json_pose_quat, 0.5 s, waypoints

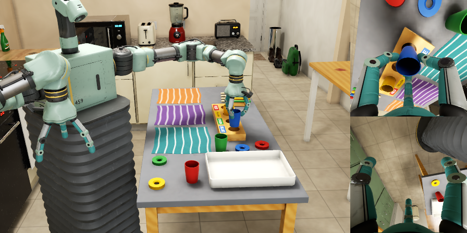R 342 -248 252, 0 0 -100, 0 100 0, 142, tips 0 -82 147, 71 41 147, -71 41 147. L 415 530 110, 0 0 -100, 23 -97 0, 44, tips 0 29 146, 26 -15 146, -26 -16 146. Base. Camera 1195 -689 739, -62 67 -41, 74 67 -3
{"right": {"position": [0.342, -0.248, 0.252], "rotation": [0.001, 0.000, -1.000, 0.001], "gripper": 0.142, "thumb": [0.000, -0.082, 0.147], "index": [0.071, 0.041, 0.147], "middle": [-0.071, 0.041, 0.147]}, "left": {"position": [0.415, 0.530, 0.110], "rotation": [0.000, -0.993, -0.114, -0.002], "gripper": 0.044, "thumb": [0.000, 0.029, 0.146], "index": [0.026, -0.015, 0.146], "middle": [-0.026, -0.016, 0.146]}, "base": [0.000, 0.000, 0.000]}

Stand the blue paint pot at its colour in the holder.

{"left": {"position": [0.415, 0.530, 0.099], "rotation": [-0.001, -0.993, -0.114, -0.001], "gripper": 0.029, "thumb": [0.000, 0.017, 0.142], "index": [0.011, -0.006, 0.140], "middle": [-0.011, -0.007, 0.140]}}
